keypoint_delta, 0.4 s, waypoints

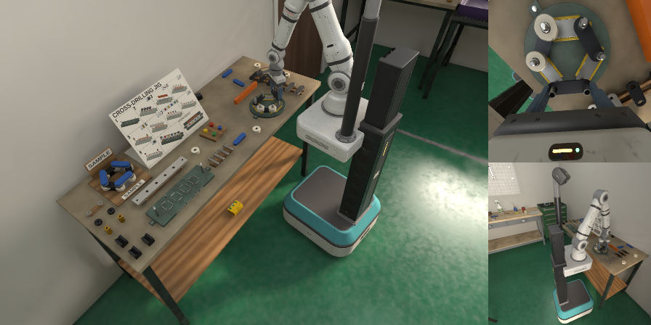R 83 1064 1423, 0 100 1, -39 -1 92, 77. Base. Camera 1136, -6 75 66, 100 8 0

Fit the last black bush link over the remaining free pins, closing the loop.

R500515501496499506504501490 B500500500
